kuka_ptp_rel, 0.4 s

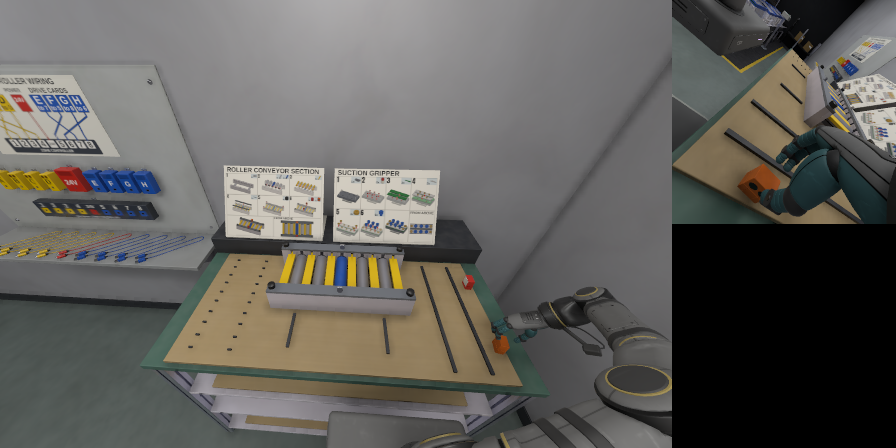R joints 79 57 42 71 -4 82 -121, 369 -303 77, 0 0 -100, 23 97 0, 33, tips 12 16 104, 18 62 105, 3 62 105. Torso joints 578. Base. Camera 26 163 715, 80 5 -60, 6 -100 0

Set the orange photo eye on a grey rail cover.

PTP_REL {A1 -0.87, A2 3.30, A3 -1.30, A4 0.16, A5 -1.24, A6 -2.95, A7 -1.49}
GRIP(27.1)
SET_thumb({thumb_x -0.1, thumb_y 2.5, thumb_z 0.0})
SET_index({index_x 0.0, index_y -2.6, index_z 0.0})
SET_middle({middle_x 0.0, middle_y -2.1, middle_z 0.0})
